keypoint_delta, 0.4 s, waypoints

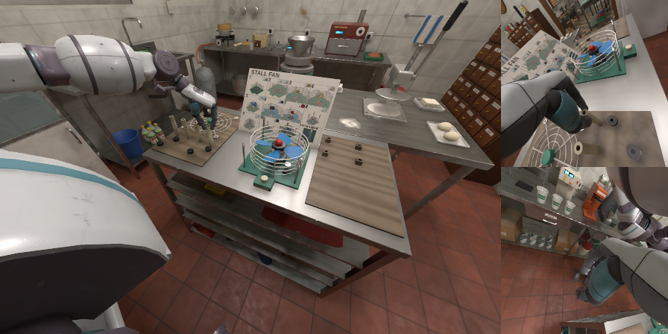R 638 213 -64, 0 100 0, -76 0 -64, 36, tips 21 30 153, 30 86 155, 6 86 155. L -184 384 645, 0 100 0, -100 0 -8, 4, tips 21 -40 153, 24 -73 155, 9 -56 79. Base. Head 45 45. Camera 497, 0 70 71, 100 0 0

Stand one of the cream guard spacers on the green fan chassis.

R500500500503499503496499497t499500500i500500500m500500500 L512426492504499500496500499t502482494i503519493m500501500 B500500500 E499500
